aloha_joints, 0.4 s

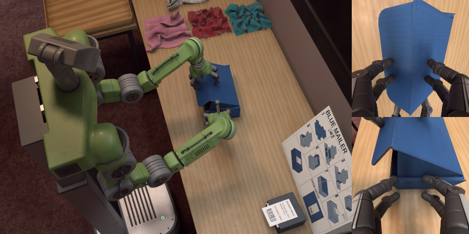R joints -10 -13 60 57 72 -104 57, 522 42 845, 13 67 -73, 98 -19 1, 44, tips 18 -30 146, 18 30 146, -18 30 146, -18 -30 147. L joints -1 -15 74 62 57 -141 -135, 532 180 910, 21 -4 -98, 96 -19 21, 63, tips 18 39 147, 18 -40 146, -18 -40 147, -18 37 146. Torso joints 659. Base. Camera 192 -796 2398, 9 50 -86, 94 -33 -9
[-0.018, -0.257, 1.290, 1.087, 0.992, -2.459, -2.349, 0.50, 0.018, 0.039, 0.147, 0.018, -0.040, 0.146, -0.018, -0.040, 0.147, -0.018, 0.037, 0.146, -0.177, -0.226, 1.040, 1.000, 1.256, -1.821, 1.002, 0.35, 0.018, -0.030, 0.146, 0.018, 0.030, 0.146, -0.018, 0.030, 0.146, -0.018, -0.030, 0.147, 0.659, 0.000, 0.000, 0.000]

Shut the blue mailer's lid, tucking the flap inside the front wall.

[-0.024, -0.222, 1.275, 1.052, 0.986, -2.459, -2.346, 0.49, 0.018, 0.039, 0.147, 0.018, -0.039, 0.146, -0.018, -0.040, 0.147, -0.018, 0.037, 0.146, -0.182, -0.222, 1.033, 0.994, 1.243, -1.815, 1.003, 0.35, 0.018, -0.030, 0.147, 0.018, 0.030, 0.147, -0.018, 0.030, 0.146, -0.018, -0.030, 0.147, 0.658, 0.000, 0.000, 0.000]
